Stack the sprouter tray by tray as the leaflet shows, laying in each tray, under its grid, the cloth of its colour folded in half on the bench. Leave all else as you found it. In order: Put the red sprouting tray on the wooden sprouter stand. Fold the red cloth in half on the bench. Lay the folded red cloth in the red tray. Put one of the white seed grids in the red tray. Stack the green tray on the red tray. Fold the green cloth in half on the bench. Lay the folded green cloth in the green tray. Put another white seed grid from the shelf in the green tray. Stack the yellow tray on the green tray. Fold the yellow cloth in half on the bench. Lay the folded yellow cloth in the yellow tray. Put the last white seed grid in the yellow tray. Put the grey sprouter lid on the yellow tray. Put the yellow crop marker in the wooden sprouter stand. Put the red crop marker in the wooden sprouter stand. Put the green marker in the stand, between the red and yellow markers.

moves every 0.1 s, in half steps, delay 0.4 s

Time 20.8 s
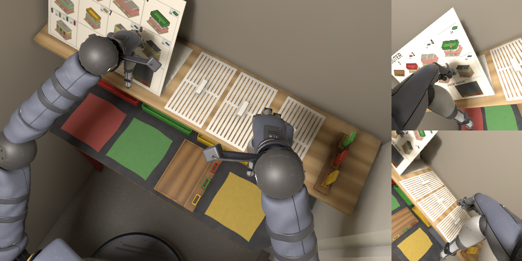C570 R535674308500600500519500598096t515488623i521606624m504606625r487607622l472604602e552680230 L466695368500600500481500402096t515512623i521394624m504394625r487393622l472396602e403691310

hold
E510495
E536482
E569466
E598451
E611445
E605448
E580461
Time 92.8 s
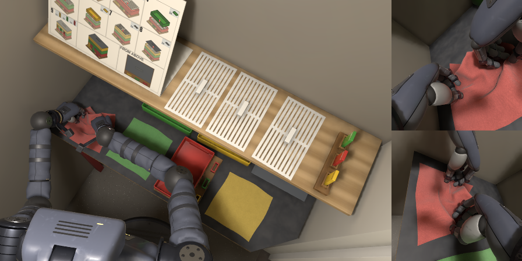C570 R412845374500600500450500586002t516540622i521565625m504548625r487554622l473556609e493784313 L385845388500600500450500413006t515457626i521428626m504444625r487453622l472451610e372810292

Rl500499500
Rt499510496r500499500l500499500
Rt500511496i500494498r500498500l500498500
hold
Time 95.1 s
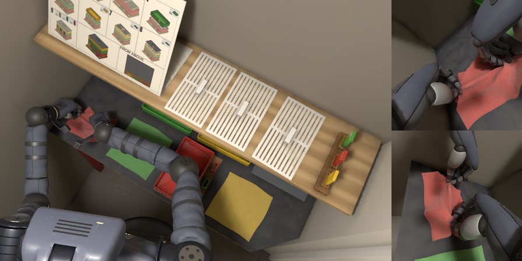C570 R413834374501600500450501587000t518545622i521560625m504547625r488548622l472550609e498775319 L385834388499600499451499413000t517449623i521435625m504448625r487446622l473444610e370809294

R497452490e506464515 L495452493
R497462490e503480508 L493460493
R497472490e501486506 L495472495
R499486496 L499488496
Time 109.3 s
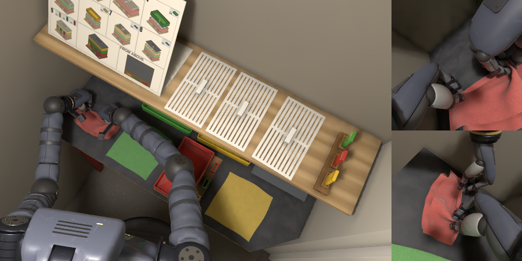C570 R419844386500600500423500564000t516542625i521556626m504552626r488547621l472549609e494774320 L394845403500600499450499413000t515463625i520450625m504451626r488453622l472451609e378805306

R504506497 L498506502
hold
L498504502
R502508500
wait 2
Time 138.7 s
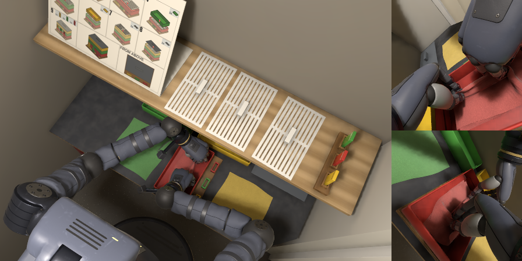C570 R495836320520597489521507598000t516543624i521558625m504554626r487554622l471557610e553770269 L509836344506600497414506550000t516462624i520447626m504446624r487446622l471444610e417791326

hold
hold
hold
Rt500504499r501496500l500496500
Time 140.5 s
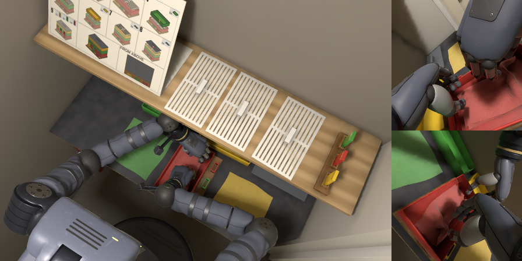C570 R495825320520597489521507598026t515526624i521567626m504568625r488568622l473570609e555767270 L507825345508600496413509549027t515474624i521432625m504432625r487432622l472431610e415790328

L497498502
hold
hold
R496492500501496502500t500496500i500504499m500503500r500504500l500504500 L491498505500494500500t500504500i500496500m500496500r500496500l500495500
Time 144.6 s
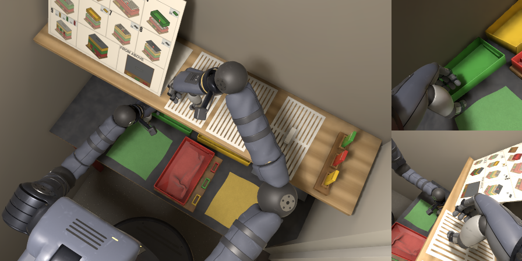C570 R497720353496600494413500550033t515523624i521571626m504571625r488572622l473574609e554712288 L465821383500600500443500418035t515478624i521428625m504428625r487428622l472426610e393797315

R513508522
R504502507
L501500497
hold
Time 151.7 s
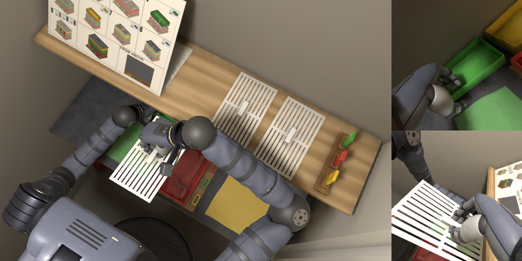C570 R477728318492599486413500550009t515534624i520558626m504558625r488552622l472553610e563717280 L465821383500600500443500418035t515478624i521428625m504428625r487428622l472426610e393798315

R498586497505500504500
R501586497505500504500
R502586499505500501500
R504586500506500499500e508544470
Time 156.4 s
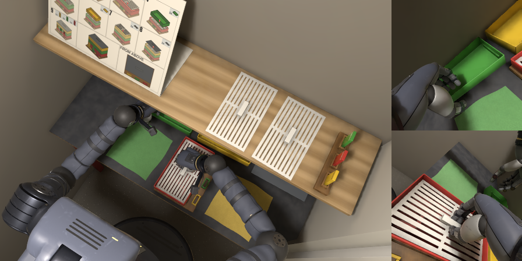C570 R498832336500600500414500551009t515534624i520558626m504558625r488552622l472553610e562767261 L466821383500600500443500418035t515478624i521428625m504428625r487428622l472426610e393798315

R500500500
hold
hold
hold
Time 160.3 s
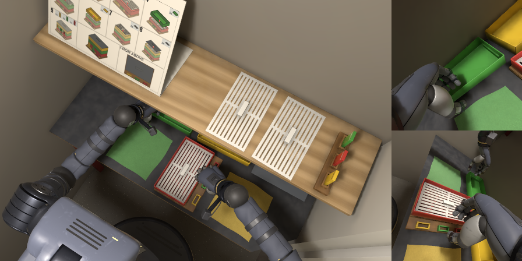C570 R518808313500600500436500577035t515522625i521572626m504572626r488572622l473574609e579752230 L466821383500600500443500418035t515478624i521428625m504428625r487428622l472426610e393798315

R510500490
hold
hold
hold
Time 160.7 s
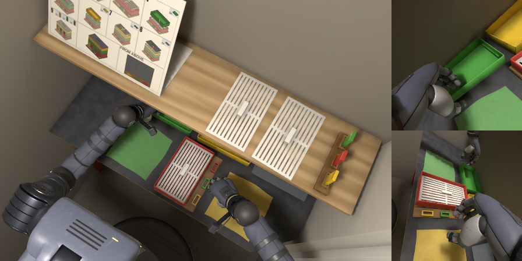C570 R527806303499600500448500585035t515522625i521572626m504572626r488572622l473574609e581746215 L466821383500600500443500418035t515478624i521428625m504428625r487428622l472426610e393798315

L511504503500498500500
L524510509500496500500
L539520515500494500500
L544530516500490500500
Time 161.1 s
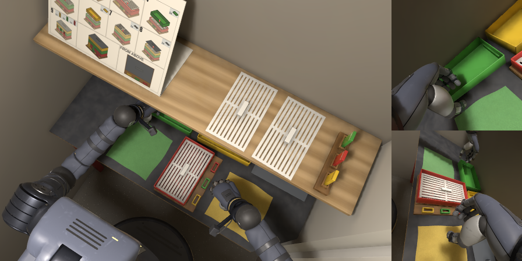C570 R528806301500600500450500587035t515522625i521572626m504572626r488572622l473574609e581745213 L466821383500600500443500418035t515478624i521428625m504428625r487428622l472426610e393798315

L540542514500490500500
L529550511500492500500
L518556508500494500500
L510558506
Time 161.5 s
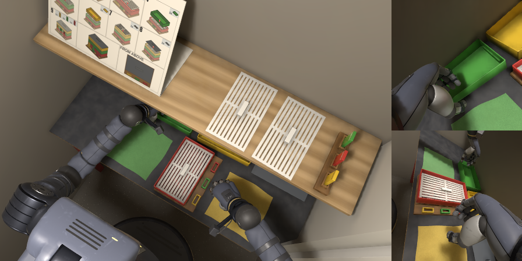C570 R528806301500600500450500586035t515522625i521572626m504572626r488572622l473574609e581745213 L471824385500600500446500416035t515478624i521428625m504428625r487428622l472426610e398798316

L504550502
L500536500
L500518500
hold
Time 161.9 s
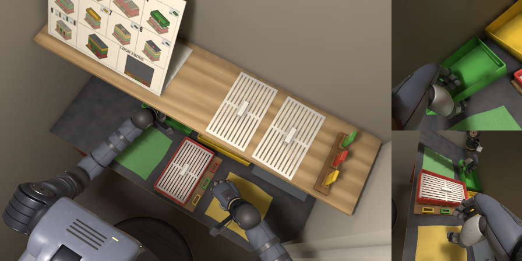C570 R528806301500600500450500586035t515522625i521572626m504572626r488572622l473574609e581745213 L477835388500600499450499413035t515478624i521428625m504428625r487428622l472426610e405798315

hold
hold
Lt500496500i500504500m500505500r500505500l500505500
hold
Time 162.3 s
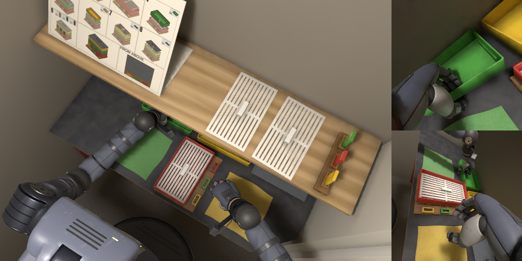C570 R528806301500600500450500586035t515522625i521572626m504572626r488572622l473574609e581745213 L478841388500600500450500413035t515478624i521428625m504428625r487428622l472426610e406799313

Lt500496500i500504500m500505500r500505500
Lt500497500i500504500m500505500r500505500l500505500
Lt500497500i500504500m500505500r500505500l500505500
Lt500497500i500504500m500505500r500505500l500506500
Lt500497500i500505500m500505500r500506500l500506500
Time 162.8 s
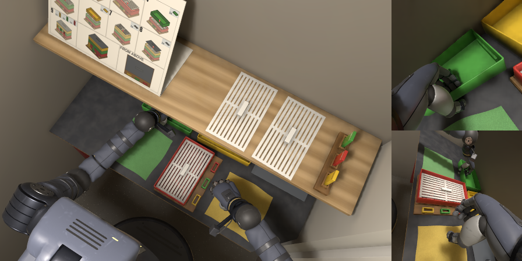C570 R528806301500600500450500586035t515522625i521572626m504572626r488572622l473574609e581745213 L478841388500600500450500413028t515474624i521432625m504433625r487432622l472430610e406799313

Lt500497500i500505500m500505500r500506500l500506500
Lt500496500i500505500m500505500r500506500l500506500
Lt500496500i500505500m500505500r500506500l500506500
Lt500496500i500505500m500505500r500506500l500506500
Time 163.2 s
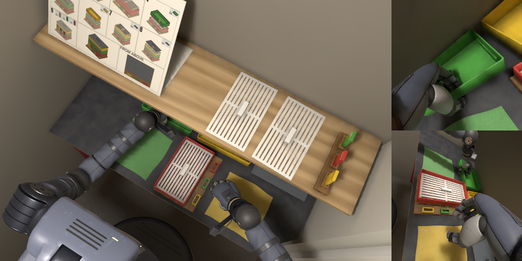C570 R528806301500600500450500586035t515522625i521572626m504572626r488572622l473574609e581745213 L478841388500600500450500413019t515471624i521436625m504438625r487438622l472436610e406799313

Lt500496500i500505500m500505500
Lt500496500i500505500m500505500
Lt500496500i500505500m500503500r500501499
Lt500499500i500503500m500501500r500501499l500502500
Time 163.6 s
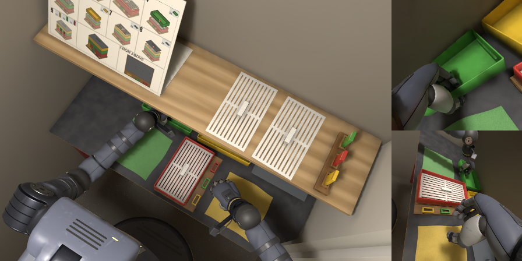C570 R528806301500600500450500586035t515522625i521572626m504572626r488572622l473574609e581745213 L478841388500600500450500413009t515467624i521442625m504444625r487445622l472443610e406799313

Lt501489497i500505498m501503498r501502499l500505500
Lt502478491i499510495m501506496r501503499
Lt504470486i499514493m501509495r501504499
Lt503472486l501502499
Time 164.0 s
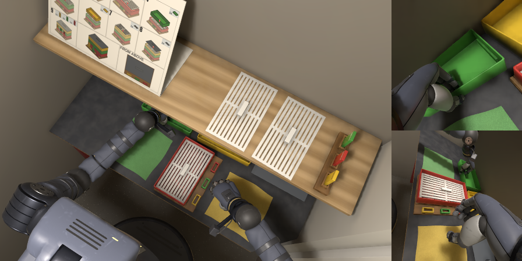C570 R528806301500600500450500586035t515522625i521572626m504572626r488572622l473574609e581745213 L478841388500600500450500413001t515464625i521448626m504448626r487448622l472446610e406799313

Lt503472487i498516493m500510496
Ll501501499
Lr500503498
hold
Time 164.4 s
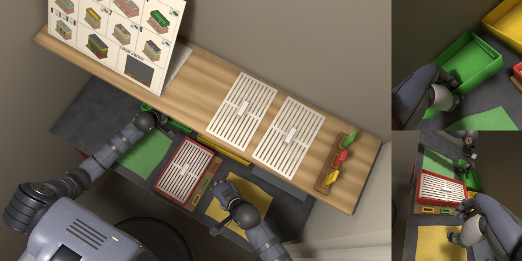C570 R528806301500600500450500586035t515522625i521572626m504572626r488572622l473574609e581745213 L478841388500600500450500413000t516461624i523449625m505449625r488450621l472451610e406799313

hold
L496490498503502498500
L490480494507506496500
L482470492512510493500
L473462490514514492500i503516492r500501500
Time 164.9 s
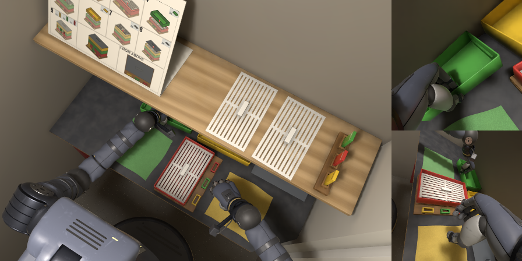C570 R528806301500600500450500586035t515522625i521572626m504572626r488572622l473574609e581745213 L478841388500600500450500413000t515462624i517449625m503450626r488451621l473452609e406799313

L466460490514514492500
L463460489513516490500t502474487i502519491m502508495
L463460489511516491500r501502499
L463458489509516492500
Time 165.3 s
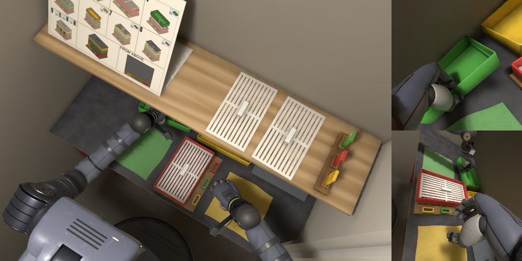C570 R528806301500600500450500586035t515522625i521572626m504572626r488572622l473574609e581745213 L476838387503600505446506416000t515461624i517449625m503450626r488451620l473452609e401800312

L465458488506518494500t499474488i498518492m501509495
L466460485504520495500
L467462482502520496500
L468464481502518496500t499475488i502520490
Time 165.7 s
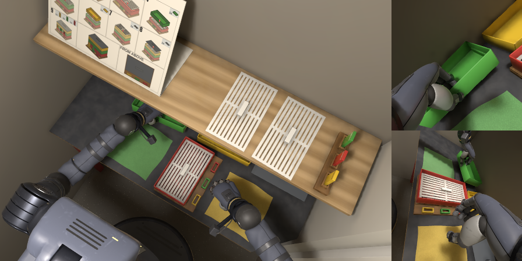C570 R528806301500600500450500586035t515522625i521572626m504572626r488572622l473574609e581745213 L468829385510599514438517424000t517460623i522447626m504450626r488451621l473452609e387799310

L473468486502514496500
L481478488501510497500
L492488493502506499500
Lt498475488i499519491m499509494
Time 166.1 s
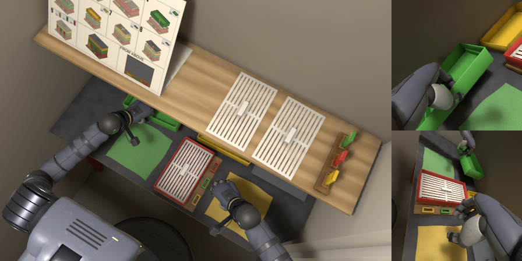C570 R528806301500600500450500586035t515522625i521572626m504572626r488572622l473574609e581745213 L461820382516598515429522434000t517459623i516447626m505451625r488453620l473452609e374794311

L500500500500500500500
hold
L499498498t497475488i497517493m502508496r500502499
L499496494502506499500
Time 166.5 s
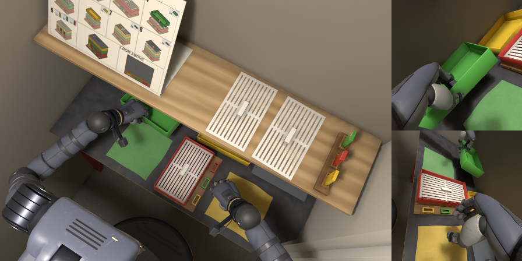C570 R528806301500600500450500586035t515522625i521572626m504572626r488572622l473574609e581745213 L457815379519597515424524440000t517460623i520447625m506450626r488452620l473452609e366790312

L497496488502512499500
L496494481502520499500t495475488i496517492m500509495r501503498
L496492477503526498500
L495492475503528498500
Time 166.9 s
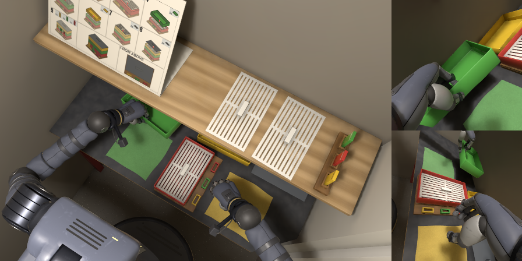C570 R528806301500600500450500586035t515522625i521572626m504572626r488572622l473574609e581745213 L457815379519597515424524440000t518460623i523447626m503451625r488452620l473452609e366790312

L496494472503528498500
L498494473503528498500t495476488i498519491m502508495r500501499
L499496475503528498500
L499496475503528498500
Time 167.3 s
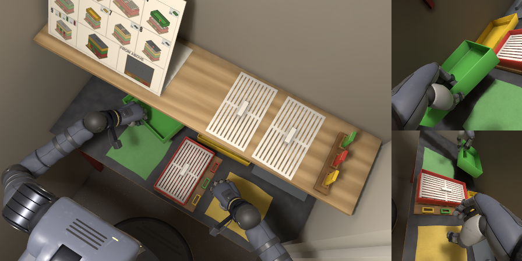C570 R528806301500600500450500586035t515522625i521572626m504572626r488572622l473574609e581745213 L457814376521597514418525449000t518460623i522447626m504450625r488452620l473452609e361785314

L500496477503528498500t494475488i497517492r500502499
L502496476503528498500
L503496477503528498500
L503498477502528499500
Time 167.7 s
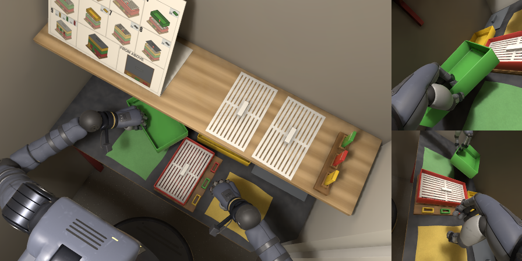C570 R528806301500600500450500586035t515522625i521572626m504572626r488572622l473574609e581745213 L456813371525596512409527468000t517460623i522447626m503450625r488452620l473452609e355779317

L503498477502528499500
L504498479502528499500
L507500480502528499500
L511500480502528499500t493476488r501503499l502501500
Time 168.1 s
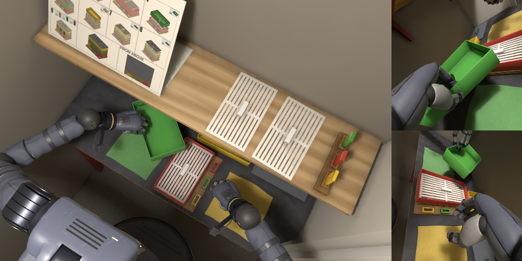C570 R528806301500600500450500586035t515522625i521572626m504572626r488572622l473574609e581745213 L457813365528596509405529491000t517460623i522447626m504450625r488452620l473452609e352774320

L517500478500528500500
L522500478500528500500
L525502479500528500500
L529502478499528498500
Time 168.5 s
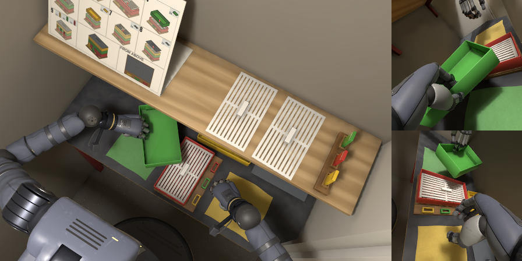C570 R528806301500600500450500586035t515522625i521572626m504572626r488572622l473574609e581745213 L458812360530595504405529511000t517460623i521447626m504450625r488452620l473452609e354774322

L534502478499528498500
L535504477500528500500
L538506478500528500500
L538504478500528500500
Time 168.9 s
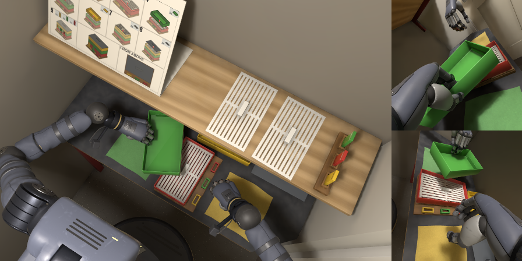C570 R528806301500600500450500586035t515522625i521572626m504572626r488572622l473574609e581745213 L462813355530595498410529531000t517460623i521447626m504450625r489452620l474452609e360776326

L540506477500528500500t492476489m501508496r500503498l499501499
L543516475500526500500
L548524475500522500500
L541526479500516500500
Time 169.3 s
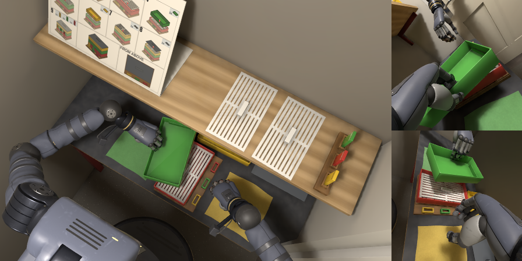C570 R528806301500600500450500586035t515522625i521572626m504572626r488572622l473574609e581745213 L470814350529595492418529549000t517460623i521447626m504450625r489452620l474452609e370780330

L529522486500510500500
L515512494
hold
L499500498499500498500t492476488l501500500
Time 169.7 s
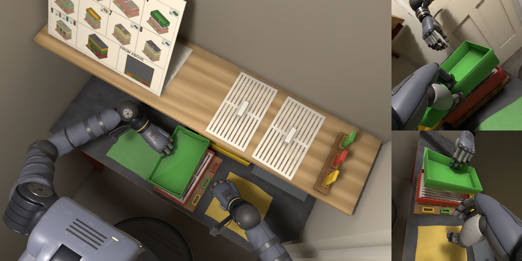C570 R528806301500600500450500586035t515522625i521572626m504572626r488572622l473574609e581745213 L479817345527595486429529564000t517460624i521447626m505450625r488452620l473453608e382783334

hold
hold
L501504502501500502500
L503510501500500504500
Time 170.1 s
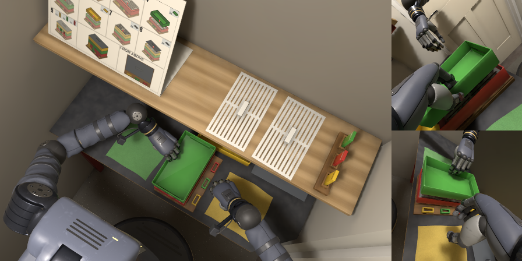C570 R528806301500600500450500586035t515522625i521572626m504572626r488572622l473574609e581745213 L483821343526595485432529567000t517460624i521447626m505450625r488452620l473453608e387784334

L503512501500500504500
L503512501500498504500
hold
hold
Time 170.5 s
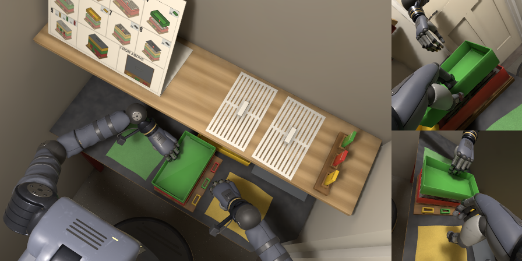C570 R528806301500600500450500586035t515522625i521572626m504572626r488572622l473574609e581745213 L483821343526596485432529567000t517460624i521447626m505450625r488452620l474452608e387784334

hold
hold
L500500500
L499502498t491476488i498518491r501504498l501500500
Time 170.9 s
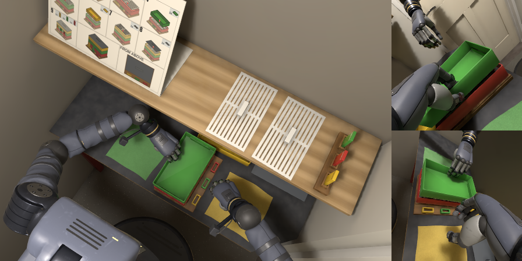C570 R528806301500600500450500586035t515522625i521572626m504572626r488572622l473574609e581745213 L484824343523596485431526567000t517460624i521447626m505450625r488452620l474452608e388785334

L499506498
L499506498
L500506500498500501500
L500506500
L500506500
L499506498
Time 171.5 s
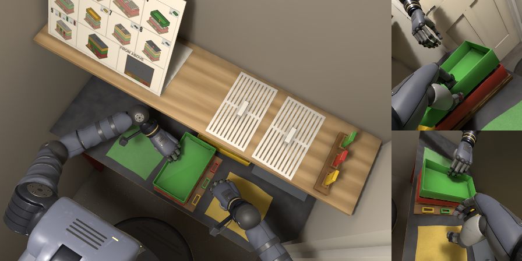C570 R528806301500600500450500586035t515522625i521572626m504572626r488572622l473574609e581745213 L484824343523596485431527567000t516460624i521447626m505450625r488452620l474452609e388785334

L499506498
hold
hold
hold
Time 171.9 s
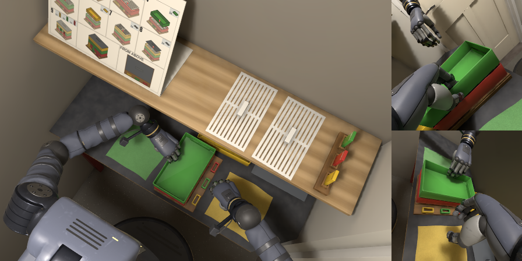C570 R528806301500600500450500586035t515522625i521572626m504572626r488572622l473574609e581745213 L483826343522596485430526567000t516460624i521447625m505450625r489452620l474452609e389785333

L500500500t494488495i499509496m500504498r500502499
Lt499500500i500501500m500501500r500501500
Lt500501500i500499500m500498500r500498500l500498500
Lt500503500i500497500m500497500r500497500l500497500
Lt499503500i500496500m500496500r500495500l500495500
Lt499508500i500491500m500489500r500491500l499489501
Lt499516500i500484499m500484500r500481501l499479501
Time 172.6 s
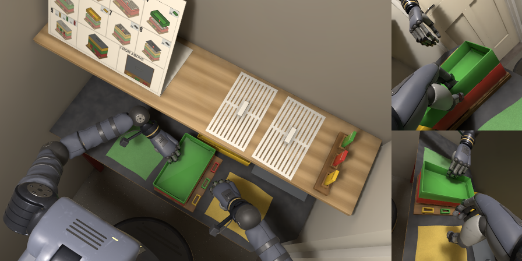C570 R528806301500600500450500586035t515522625i521572626m504572626r488572622l473574609e581745213 L483827343522596485430527567000t517461624i521447626m506450626r489452620l474452609e389785333

Lt499513500m499487499r499483502
Li500491500m499489500
Lr499494501l499494499
hold
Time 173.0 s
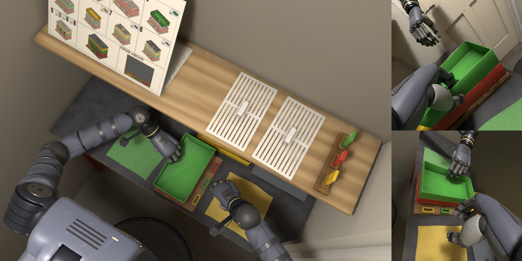C570 R528806301500600500450500586035t515522625i521572626m504572626r488572622l473574609e581745213 L483827343522596485430527567007t516465624i521442626m506445626r489447620l474446609e389785333

Ll499498500
Lm499500500
hold
hold
